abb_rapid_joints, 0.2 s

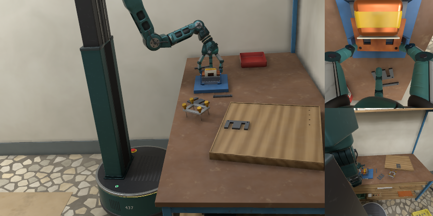R joints -28 12 93 -32 -80 -126, 466 138 68, 0 0 -100, -89 46 0, 94, tips 0 -63 153, 52 30 153, -36 21 152. Torso joints 721. Base. Camera 622 -1857 774, -20 88 -42, 98 18 -10
MoveAbsJ [-27.8,11.7,92.6,-32.4,-80.4,-126.1], vmax, fine, tool0;
g_MoveTo 93.8;
Set_thumb [0.0,-63.5,152.7];
Set_index [52.2,30.1,152.6];
Set_middle [-36.2,20.9,151.8];
Set_torso [720.7];
Set_base [0.0,0.0,0.0];

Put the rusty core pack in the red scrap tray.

MoveAbsJ [-28.8,12.2,92.0,-32.8,-80.8,-125.3], vmax, fine, tool0;
g_MoveTo 78.8;
Set_thumb [0.0,-52.4,152.7];
Set_index [38.9,21.8,152.1];
Set_middle [-35.9,20.6,151.7];
Set_base [0.2,0.0,0.0];
